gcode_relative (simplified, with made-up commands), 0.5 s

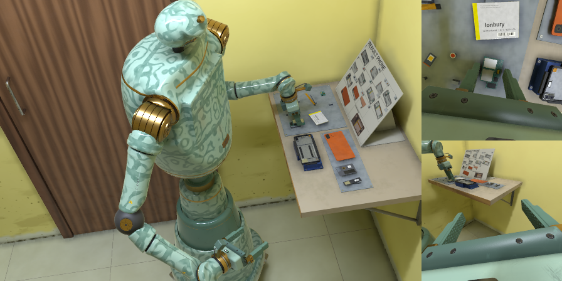R 322 -269 912, 46 88 -7, 87 -43 24, 110. L 296 412 851, 24 10 -97, 39 -92 0, 45. Base. Camera 741 -1170 2285, -36 64 -68, 92 37 -14

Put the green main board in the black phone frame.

T2 G91 G1 X-0.5 Y-0.3 Z-4.9 A0.3 B0.1 C-0.1 S36.2
